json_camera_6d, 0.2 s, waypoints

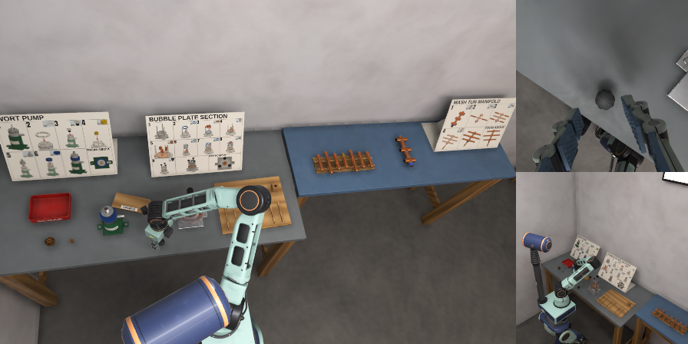R -391 274 1538, -18 48 86, 46 -73 50, 52. Base. Camera 1598, 18 -47 -86
{"arm": {"position": [-0.391, 0.274, 1.538], "rotation": [-0.872, -0.481, 0.090, 0.457, -0.733, 0.504], "gripper": 0.052}, "base": [0.000, 0.000, 0.000]}

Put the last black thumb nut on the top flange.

{"arm": {"position": [-0.393, 0.275, 1.546], "rotation": [-0.850, -0.517, 0.105, 0.495, -0.712, 0.498], "gripper": 0.038}, "base": [0.000, 0.000, 0.000]}
